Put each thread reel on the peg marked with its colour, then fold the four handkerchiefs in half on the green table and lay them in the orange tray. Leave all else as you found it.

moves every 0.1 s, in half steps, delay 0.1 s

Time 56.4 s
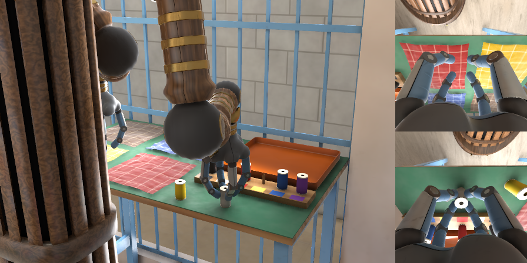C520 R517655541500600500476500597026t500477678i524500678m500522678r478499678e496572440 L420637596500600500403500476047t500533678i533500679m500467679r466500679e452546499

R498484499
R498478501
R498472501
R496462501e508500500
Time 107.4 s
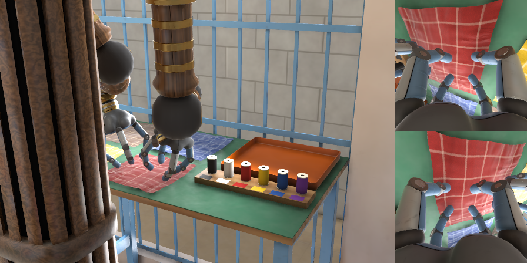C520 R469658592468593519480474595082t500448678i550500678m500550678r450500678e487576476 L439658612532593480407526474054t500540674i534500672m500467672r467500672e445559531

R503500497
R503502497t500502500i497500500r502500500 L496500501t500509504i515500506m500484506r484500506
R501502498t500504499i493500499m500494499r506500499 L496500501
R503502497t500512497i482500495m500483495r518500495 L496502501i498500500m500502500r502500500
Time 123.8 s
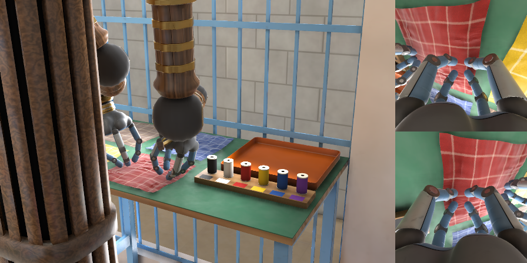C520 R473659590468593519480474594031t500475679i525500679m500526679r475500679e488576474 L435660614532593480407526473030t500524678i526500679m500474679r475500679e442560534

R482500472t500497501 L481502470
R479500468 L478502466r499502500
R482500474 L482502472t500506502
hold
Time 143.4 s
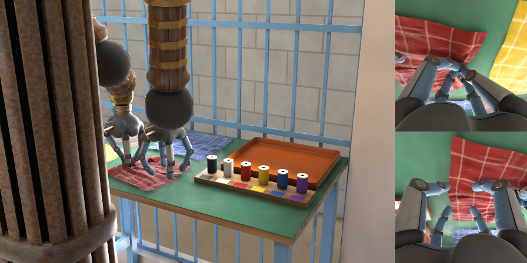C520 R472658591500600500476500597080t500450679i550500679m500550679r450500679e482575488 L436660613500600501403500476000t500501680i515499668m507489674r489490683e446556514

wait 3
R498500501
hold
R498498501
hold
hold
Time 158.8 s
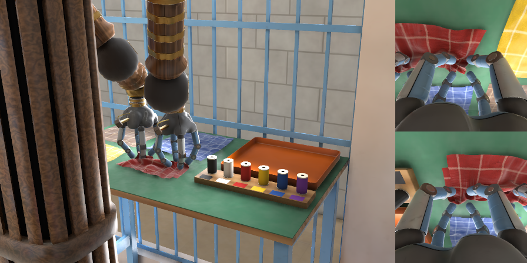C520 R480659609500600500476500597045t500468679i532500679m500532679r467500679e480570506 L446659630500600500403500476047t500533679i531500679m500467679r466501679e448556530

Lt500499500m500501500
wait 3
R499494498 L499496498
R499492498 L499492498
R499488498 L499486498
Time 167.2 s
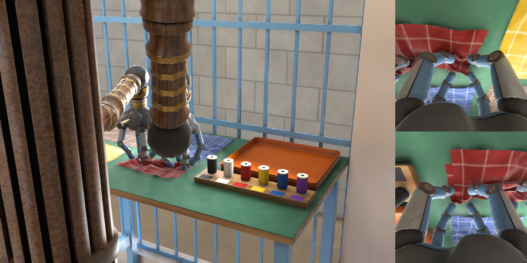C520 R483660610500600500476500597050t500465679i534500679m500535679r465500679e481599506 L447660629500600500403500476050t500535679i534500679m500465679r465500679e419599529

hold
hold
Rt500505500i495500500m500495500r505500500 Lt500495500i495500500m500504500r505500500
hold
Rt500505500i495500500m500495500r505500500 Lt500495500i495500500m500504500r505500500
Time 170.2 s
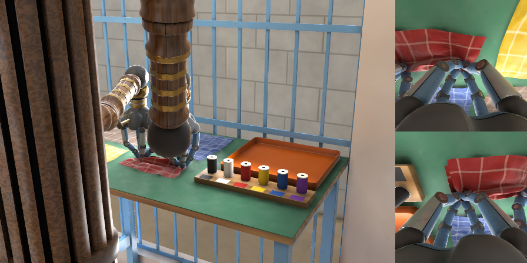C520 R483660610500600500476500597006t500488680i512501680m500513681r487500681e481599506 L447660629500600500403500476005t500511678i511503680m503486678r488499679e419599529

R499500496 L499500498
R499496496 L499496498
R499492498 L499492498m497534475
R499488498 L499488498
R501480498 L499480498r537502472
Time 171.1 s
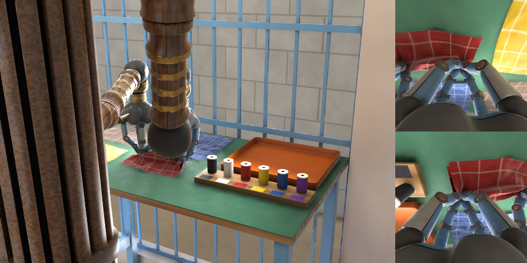C520 R483652610500600502476498597005t500488680i512500680m500513681r487500681e481599506 L447652630501600501403501476005t500510678i511503680m502486678r489498679e420599529

R502462499503500497500 L503460503505500496500e509496502
R501458502503500497500 L505460503505500496500e509496504
R502460501503500497500 L502460501504500499500e509496504
R502460501505500496500 L503460503504500499500e510496506
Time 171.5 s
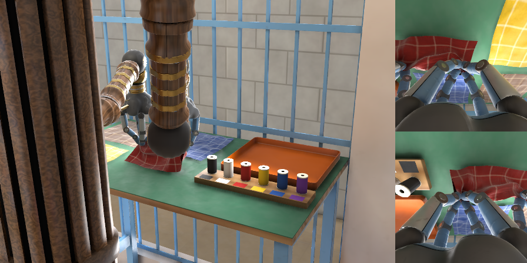C520 R484644611502600504475496597005t500488680i512500680m500513681r487500681e480599506 L448644631503600504403504476005t500510678i511503680m502486678r489498679e422598529

R500460500 L503460503505500496500e512496505
R500460500504500499500 L502460501505500496500
R501458502505500496500 L503458503
R502460499505500496500 L503460503503500497500
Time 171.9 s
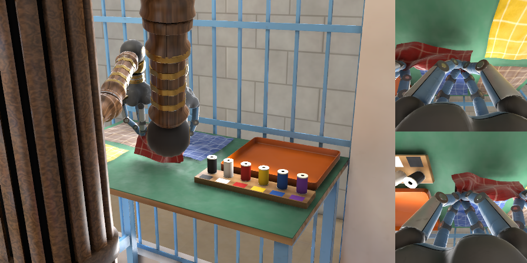C520 R484635611504600508475493597005t500488680i512500680m500513681r487500681e480598507 L449635632505600508403507476004t500510678i511503680m502486678r489498679e424598530

R502462501503500497500 L503460503505500496500
R502466499503500497500 L502466501
R500470500 L501472502504500499500
R500478500502500499500 L500478500
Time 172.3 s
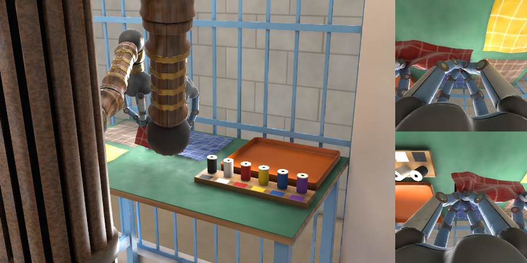C520 R485628612507599511475491596005t500488680i512500680m500513681r487500681e480598508 L449627633507599510403509477004t500510678i511503680m502486678r489498679e426597531

R500484500 L502484499502500499500
L502492499
R501496498
hold
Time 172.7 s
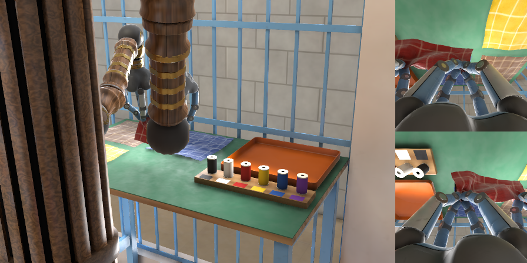C520 R485625612507599512475490596005t500488680i512500680m500513681r487500681e480598509 L450625634507599512403510477004t500510678i511503680m502486678r489498679e427597532

R499498498
hold
hold
hold
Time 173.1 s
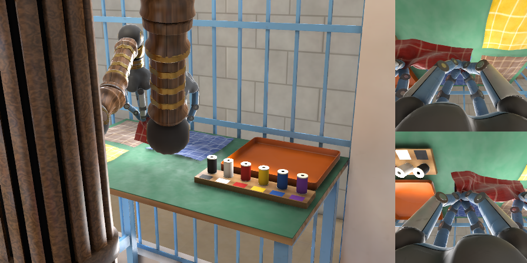C520 R485625612507599512475490596005t500488680i512500680m500513681r487500681e480598509 L450625634507599512403510477004t500510678i511503680m502486678r489498679e426597532

hold
hold
hold
hold
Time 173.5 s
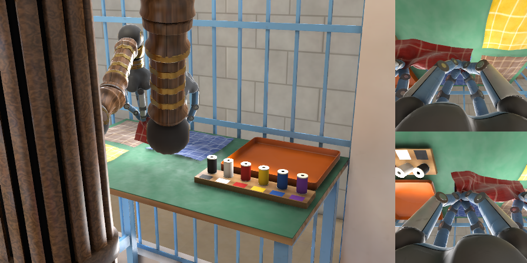C520 R485625612507599512475490596005t500488680i512500680m500513681r487500681e480598509 L450625634507599512403510477004t500510678i511503680m502486678r489498679e426597532

hold
hold
R508498500502502499500 L508498500501500498500
R519500503 L519498503
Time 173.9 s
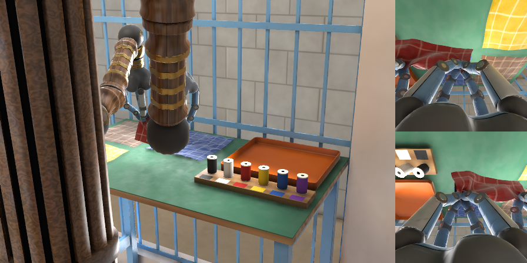C520 R485625613507599512476490596005t500488680i512500680m500513681r487500681e480598509 L450625634508599512403510477004t500510678i511503680m502486678r489498679e427596531

R533500506502500499500 L529498507502500499500e526488503
R542500509503500497500 L538500510504500499500e530486504
R551500513503500497500 L549500514504500499500e535484505
R560500515503500497500 L556500516506500498500e535482507
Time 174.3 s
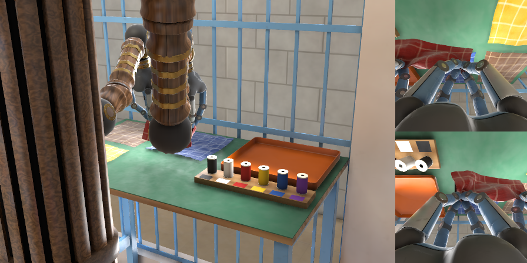C520 R495625615508599514476489596005t500488680i512500680m500513681r487500681e482597510 L459625637508599513403511477004t500510678i511503680m502486678r489498679e433594532

R562500516505500496500 L561500517505500496500
R564500514 L559500517505500496500
R564498514506500498500 L559498517505500496500
R564498516505500496500 L559498517505500496500
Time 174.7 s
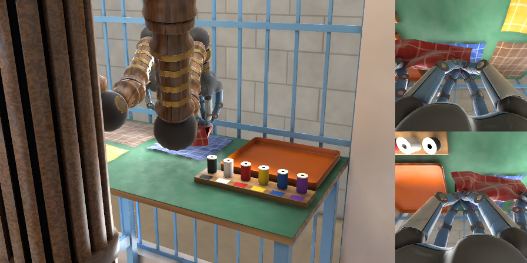C520 R511625620510598517475485596005t500488680i512500680m500513681r487500681e485596512 L474625642511598517404514477005t500510678i511503680m502486678r489498679e440590534

R564500514505500496500 L562498514505500496500
R567500509e511494516 L563500512505500496500e536478505
R570500506503500497500 L567500509506500498500e538476502
R571500503505500496500 L570500506506500498500
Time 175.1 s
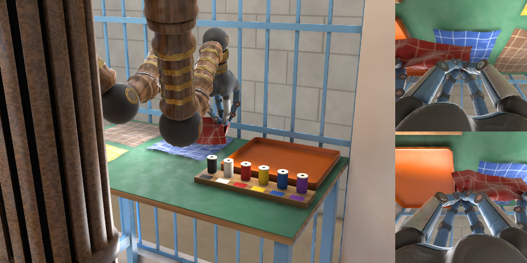C520 R524626622511598519475484595005t500488680i512500680m500513681r487500681e488595516 L488626645512597519404516478004t500510678i511503680m502486678r489498679e448585535

R575500500505500496500 L571500501505500496500
R576502498503500497500 L574500498
R578502497503500497500 L574502498503500497500
R578500497503502497500 L574502498505500496500e532472504
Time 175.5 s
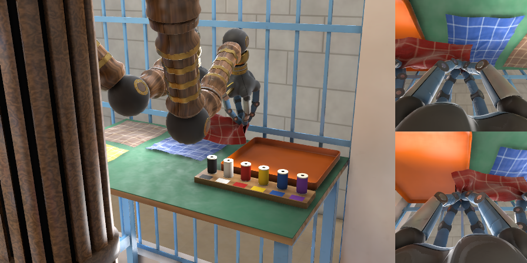C520 R542627623512597522474482595005t500488680i512500680m500513681r487500681e493594518 L505626645513597521404518478005t500510678i511503680m502486678r489498679e455580536

R578500497503502497500 L574500498505500496500e534472503
R576500498505500495500 L574500497505500496500e531472508
R576500498 L574500498
R576500498503500497500 L574500498503500497500
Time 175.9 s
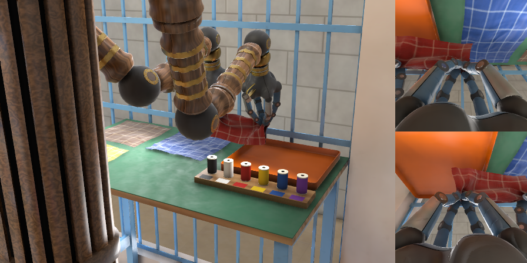C520 R560627623514596524474480594005t500488680i512500680m500513681r487500681e498592521 L522627645515596524404520479004t500510678i511503680m502486678r489498679e462573538

R574502497505500496500 L570502498505500496500
R570502498 L568504498
R568500498503502497500 L565504497503500497500
R565502497 L564504497503500497500e528468519
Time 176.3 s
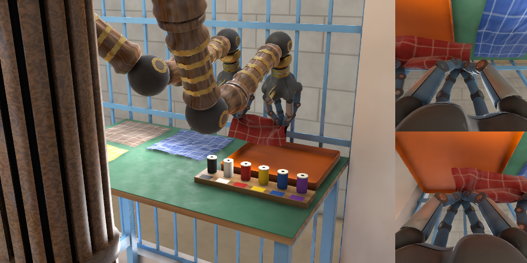C520 R577628623515595527474478594005t500488680i512500680m500513681r487500681e505589524 L539628645516595526405522479004t500510678i511503680m502486678r489498679e467567541

R561506496503500497500 L559506496503500497500e527466522
R559504496 L557504497e522468527
R559506494503500497500 L557506497503500497500e521468532
R559506496 L555508495
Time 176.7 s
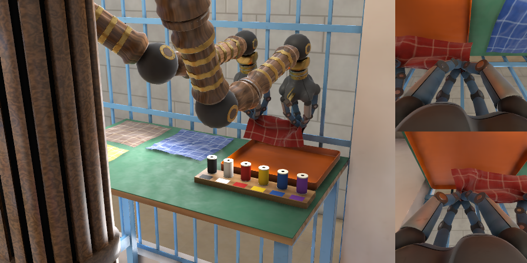C520 R591630622516595528473476593005t500488680i512500680m500513681r487500681e511586526 L553630645517594528405523479004t500510678i511503680m502486678r489498679e473560546

R551504497 L549504497
R540502495501502498500 L539504498501500498500
R529500498 L526502497
R520500497501500498500 L515502496
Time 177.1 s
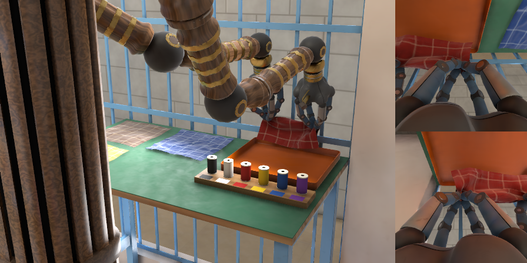C520 R601631622517594529474476593005t500488680i512500680m500513681r487500681e516583528 L563631645517594529405524479004t500510678i511503680m502486678r489498679e476555551

L506500498
hold
R498496501
hold
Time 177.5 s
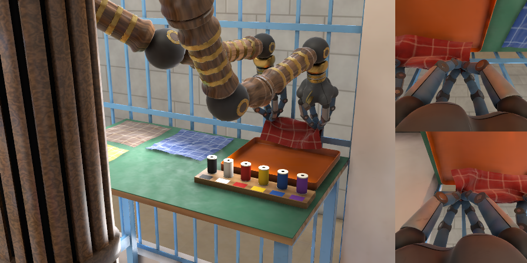C520 R602631622517594530473475593005t500488680i512500680m500513681r487500681e516583528 L565631645518594529405524480004t500510678i511503680m502486678r489498679e476554552

hold
hold
hold
hold
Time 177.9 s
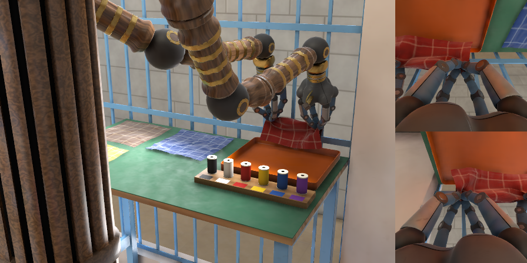C520 R602631622517594530473475593005t500488680i512500680m500513681r487500681e516583528 L565631645518594529405524480004t500510678i511503680m502486678r489498679e476554552

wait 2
R499502498 L498502499
R500508500 L498508501502500499500
R502514501 L501512504
R503516503501500498500 L501516504501500498500
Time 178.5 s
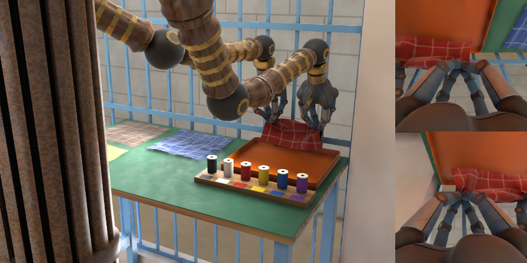C520 R603634622517594530473475593005t500488680i512500680m500513681r487500681e517583528 L566634645518594530405524480004t500510678i511503680m502486678r489498679e476554554

R503520503 L499520504
R500522500502500499500 L498522501501500498500
R499520496504500499500 L498520499504502499500
R498518494 L495520495504502499500
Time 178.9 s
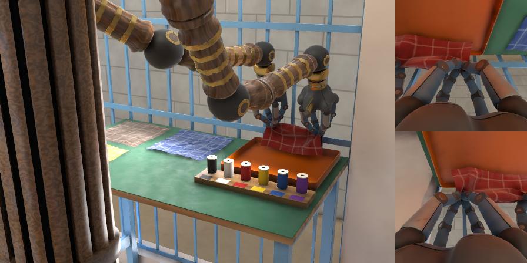C520 R604639623518593531473474593005t500488680i512500680m500513681r487500681e517584527 L566638646519593531405526480004t500510678i511503680m502486678r489498679e475555555

R494518491501500498500 L491516490
R490516486501500498500e488508495 L488514487501500498500
R487514483 L488514485
R487512483503500497500 L485516483504500499500
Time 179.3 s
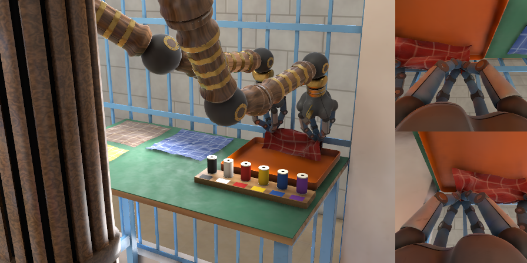C520 R602643620519593532473473592005t500488680i512500680m500513681r487499681e514586525 L565643643520593532406527481004t500510678i511503680m502486678r489498679e473558552

R487516481 L485514481
R486516479 L484516479502500499500
R486516479502502499500 L484514479501500498500e495512483
R486516479 L484516479
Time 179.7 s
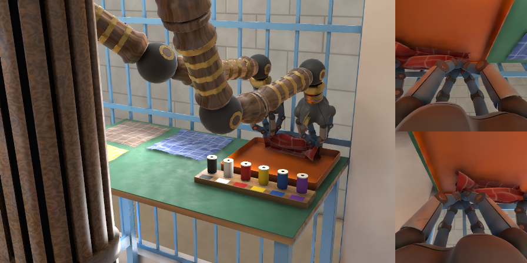C520 R600647616520592534473472592005t500488680i512500680m500513681r487499681e511590519 L562647638521592533406528481004t500510678i511503680m502486678r489498679e470563546

R486516479501500498500 L484516479502500499500
R484516479 L484516479
R484516479502500499500 L484516479502500499500
R487514481502500499500 L484516479
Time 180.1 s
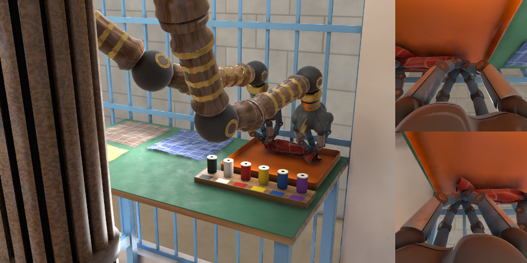C520 R597650612521591535473471592005t500488680i512500680m500513681r487499681e508594514 L559650634521592534406529482004t500510678i511503680m502486678r489498679e467567542

R486516479 L484516479501500498500
R486516479501500498500 L484516479503500497500
R486514479 L485514481
R487512481502500499500 L485512481
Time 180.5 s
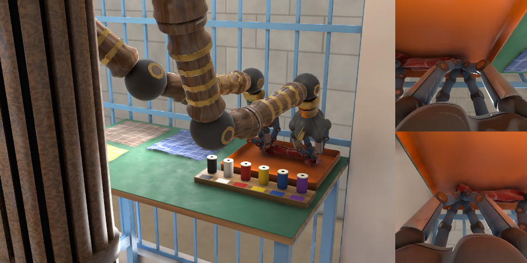C520 R594654607521591536472471592005t500488680i512500680m500513681r487499681e505596508 L557654630522591536406530482004t500510678i511503680m502486678r489498679e463572537

R487512481 L485510481
R487512481 L485512481
R489508484 L489508484
R492504488 L491506488
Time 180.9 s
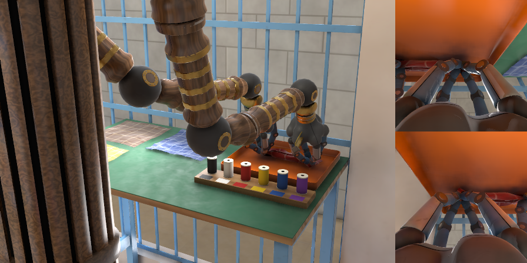C520 R592657603521591536472470591005t500488680i512500680m500513681r487499681e503598504 L554657626522591536406530482004t500510678i511503680m502486678r489498679e460575534

R494502491 L492504492
R494502493 L492502494
hold
hold
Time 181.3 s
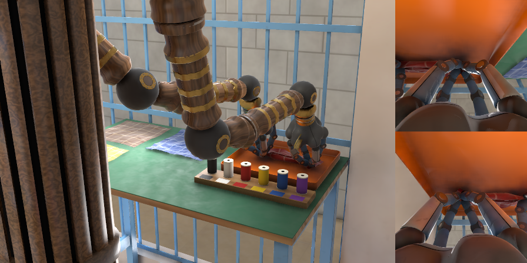C520 R591658602521591536472470591005t500488680i512500680m500513681r487499681e503599502 L554658625522591536406530482004t500510678i511503680m502486678r489498679e459576533

R498498499
hold
Ri462500471m500459470r539501471 Lt500477484i464497472m498533476r536502473
Rt500518487i474500480m500472479r527501480 Lt500487490i476497482m498523484r525502482
Rt500498495i498500493m500497492r503501493 Lt500507498i501497495m498502495r501502494
Rt500483500i516500498m500516498r485501498 Lt500517502i519497501m497486501r483502500
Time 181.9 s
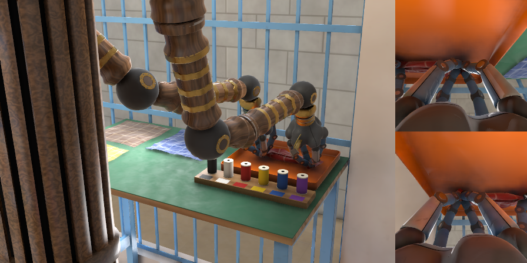C520 R591658602521591536472470591007t500487679i513500679m500513679r487499679e503599502 L554658625522591536406530482006t500512677i512503679m502486677r488499678e459576533

Rt500482500i518500500m500518499r482501500 Lt500515501i519497500m497483502r481501501
Rt500485501i518500503m500518502r482501502 Lt500515502i519497501m498482504r481501503
Rt500495499i508500501m500507501r492500501 Lt500506500i507499500m500492501r492500501
Rt500499500i502500501 Lt500502500i501500500m500499500r498500500
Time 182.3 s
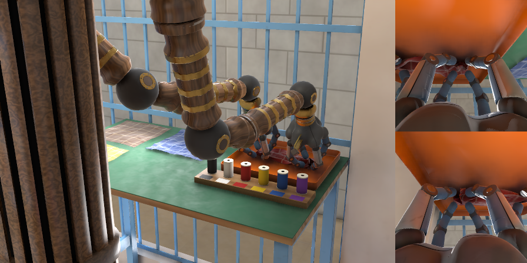C520 R591658602521591536473470591042t500469678i530500679m500531678r469500679e503599502 L553658625522591536406530482042t500530679i532499678m499468679r469500679e459576533

Rr501500500 Lr501500500
Lt500497499i498501499m500504499r503500499
L498496499t500494498i493500497m500508497r508500497
R498496499 Lt500492496i490500495m500511495r511500495
Rt500500501 L498496499t500495498i493500497m500507497r508500497
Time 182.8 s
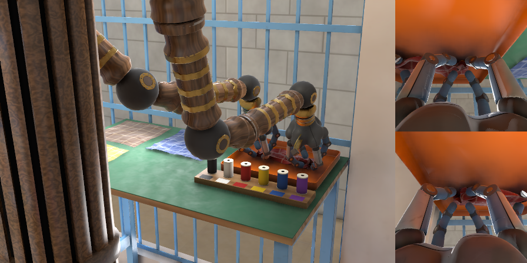C520 R591658602521591536472470591041t500470679i530500679m500530678r470500679e503599502 L554658625522591536406530482028t500524677i525500676m500476676r476500676e459576533

R496496499 Lt500499500i498500500m500501500r502500500
R496496499t500501500 L496496499t500502502i503500502m500497502r497500502
R498494499 L495496497i504500502m500496502r496500502
L497496497i503500502
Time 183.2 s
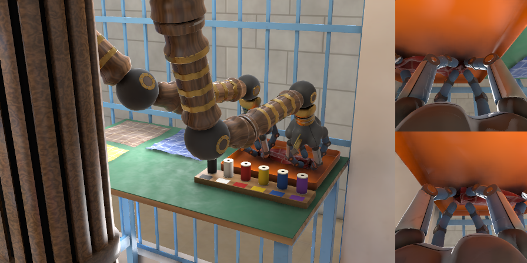C520 R591657602521591536473470591040t500470679i530500679m500530678r470500679e503599502 L553657625522591536406530482029t500525677i525500676m500476676r477500677e459576533

R498496499 L498496499t500501501i503500502m500497502r497500502
R498496499t500497500i502500500m500502501r497500501 L498494501r498500501
R496492499t500495500i505500500m500504501r495500501 L496492499t500503501i503500501m500496501r496500501
R496486499498500501500m500504500r495500500 L496488499498500501500t500506501i506500501m500494501r493500501
